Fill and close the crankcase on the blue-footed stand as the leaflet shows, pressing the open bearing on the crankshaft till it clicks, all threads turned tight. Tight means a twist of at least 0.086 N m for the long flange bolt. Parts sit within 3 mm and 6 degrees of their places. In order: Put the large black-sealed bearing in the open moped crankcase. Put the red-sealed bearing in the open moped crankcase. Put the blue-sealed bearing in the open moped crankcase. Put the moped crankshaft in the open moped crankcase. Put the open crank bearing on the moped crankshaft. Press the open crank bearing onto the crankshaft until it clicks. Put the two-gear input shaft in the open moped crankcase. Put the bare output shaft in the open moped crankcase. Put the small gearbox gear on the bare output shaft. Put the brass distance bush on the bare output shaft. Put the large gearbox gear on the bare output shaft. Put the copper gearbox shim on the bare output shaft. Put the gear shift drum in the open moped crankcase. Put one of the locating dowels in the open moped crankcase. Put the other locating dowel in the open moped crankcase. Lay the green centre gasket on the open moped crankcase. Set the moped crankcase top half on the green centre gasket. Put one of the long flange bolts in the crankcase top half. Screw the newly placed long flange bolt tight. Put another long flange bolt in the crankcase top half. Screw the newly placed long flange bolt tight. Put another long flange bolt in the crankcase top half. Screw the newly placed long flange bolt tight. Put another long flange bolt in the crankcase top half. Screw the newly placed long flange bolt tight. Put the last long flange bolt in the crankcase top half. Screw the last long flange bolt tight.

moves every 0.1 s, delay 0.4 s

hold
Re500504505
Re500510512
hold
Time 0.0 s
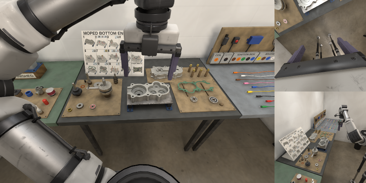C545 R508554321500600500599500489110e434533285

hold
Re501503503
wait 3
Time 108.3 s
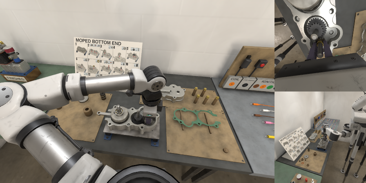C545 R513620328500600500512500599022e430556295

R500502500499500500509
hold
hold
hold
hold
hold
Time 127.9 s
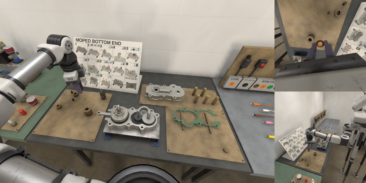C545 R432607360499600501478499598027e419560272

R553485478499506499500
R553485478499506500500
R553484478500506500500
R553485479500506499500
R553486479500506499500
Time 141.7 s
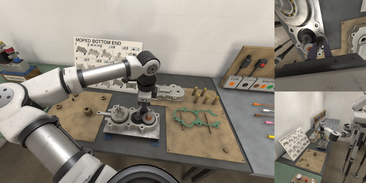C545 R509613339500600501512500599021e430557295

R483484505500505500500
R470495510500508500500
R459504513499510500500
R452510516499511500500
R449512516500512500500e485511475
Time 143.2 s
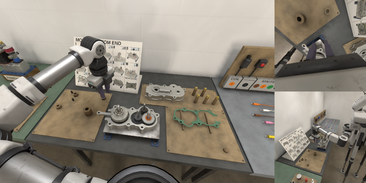C545 R460608354500600500550500587027e419563275

R449512517501512501500
R450512517501512501500
R450514517500512500500
R452516516500512500500
R463519513501510501500
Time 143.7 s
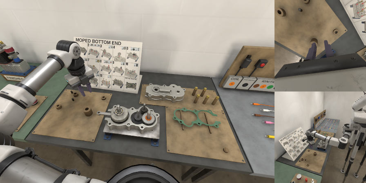C545 R433614362501600499568500574027e418568274

R476521509501508501500
R489517505500505501500
R497511503
R501505501
hold
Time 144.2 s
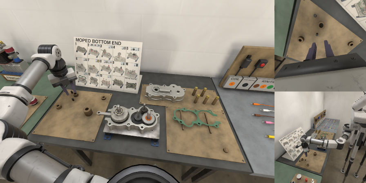C545 R409622369501600500581500558027e420572280

hold
hold
hold
R500507500
R500515499
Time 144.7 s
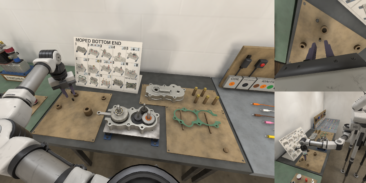C545 R406627370500600500584500555027e420575282

R500519499
R499516499
R500512500
R500509500
hold
hold
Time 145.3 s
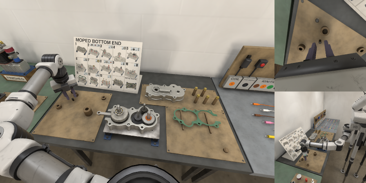C545 R406633370500600500584501555027e420577281

hold
R500500500501501500473
hold
R500500500500500500500
hold
hold
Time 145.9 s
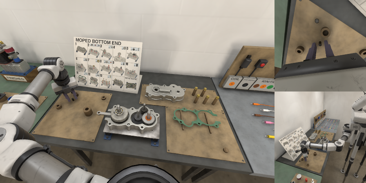C545 R406636370500600500584500555027e420579281

hold
hold
hold
hold
hold
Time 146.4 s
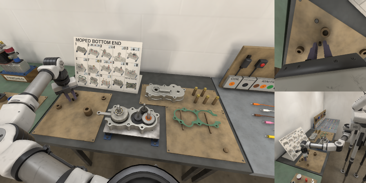C545 R406636370500600500584500555013e420579281

R500488500
R501474499
R505459496500499500500
R512452492500498500500
R522451487500498500500
R531456482500498499500
R538464477499498499500
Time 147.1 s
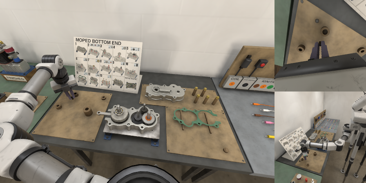C545 R406631370500600500584500555008e420576281

R542470475499497499500
R545476473e498477478
R547480472500497499500e499476478
R548483471
R549485471499497499500
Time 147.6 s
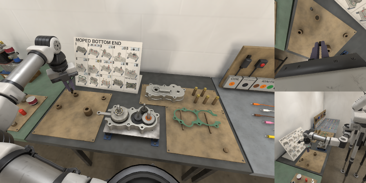C545 R418608363500600501582500557008e418565274

R549487471
R550488470499498500500
R550489470500498499500
R550491471500497499500
R550494471500497499500
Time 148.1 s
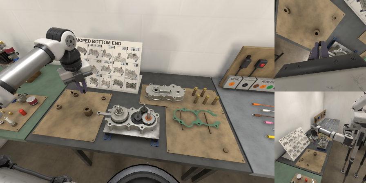C545 R442598349500600501579500561008e418556264

R550498470499497499500
R549505470499498499500e503496507
R547512472500498499500e503499511
R540523478500498499500
R530532483500498499500
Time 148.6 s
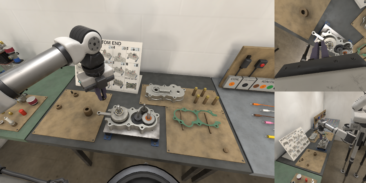C545 R468593334499600501576500564008e419550260

R518538490
R509536495500499499500
R503526498
R501515499
R500506500
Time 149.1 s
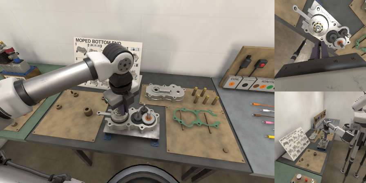C545 R489601322499600500574500567008e420549265

hold
hold
R500500500
hold
hold
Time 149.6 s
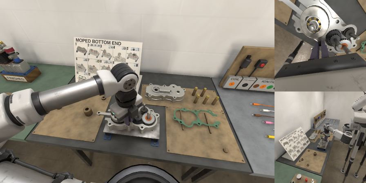C545 R492613321500600500573500568008e419553267

R499502500
R499505500
R500507500
R500507500
R500506500
R500506500
R500508500
R500508500
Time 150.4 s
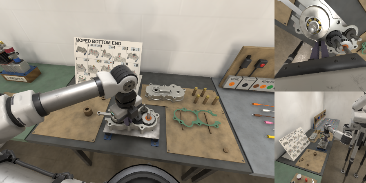C545 R491615321500600500573500568008e419554267

R500510500
R500511500
hold
hold
hold
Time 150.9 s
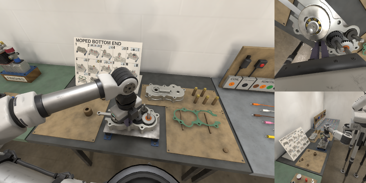C545 R491617321500600501573499568008e419555267

R500508500499500500510
R500508500499500500507
hold
hold
R500503500
R500499500
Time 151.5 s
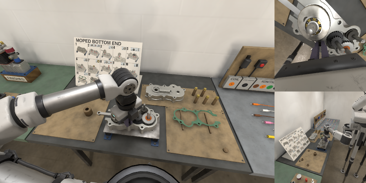C545 R491617321500600500573500568008e419555268

R500493500
R499487500
R499486500
R500491500
R500496500
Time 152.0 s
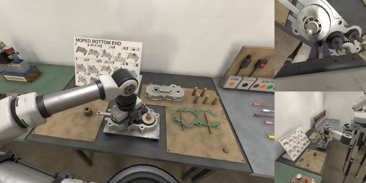C545 R491618321500600500573500568015e419555267

R500498500
hold
hold
R500501500500500500484
hold
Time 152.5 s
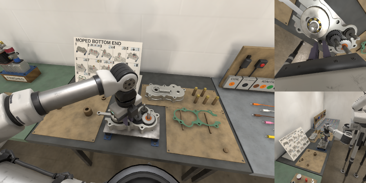C545 R491613321500600500573500568015e419553267

hold
hold
hold
hold
R500501500
R500504500
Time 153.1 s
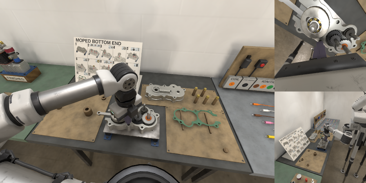C545 R491613321500600500573500568000e419553267

R501507500
R501507500
R500507500
R500508500
R500511500
R500514500
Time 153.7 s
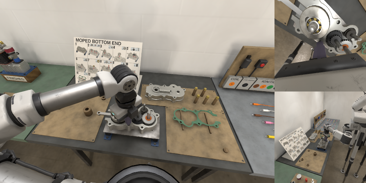C545 R491615321500600500573500568000e419554267

R500516500
R500516500
R500517500
hold
hold
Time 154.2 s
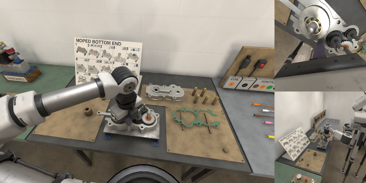C545 R491616321500600501573499568000e419555268

R499506500
R499493500499500500510
R499474500500499500508
R499458501500497500521e505478493
R494453504500492500500
R488457509500487500500
R479467515500485500500
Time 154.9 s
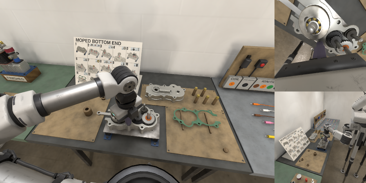C545 R491614321500600500573500568000e419554267

R471478521499484500500
R463490527499483500500
R458498531500482501500
R456505532500481501500
R456510532500480501500e499501501
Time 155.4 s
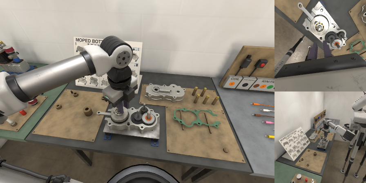C545 R487594324500600501562499579021e421545262

R457515531501480500500e500503505
R457517531501481501500
R457518531501481501500
R457518531500481501500
R458518531500481500500
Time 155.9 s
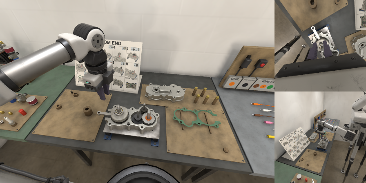C545 R466593339500600499533501594021e421545261

R458519531501481500500
R457519532501481501500
R457519532501481501500
R458518532501481501500
R458518531500480501500
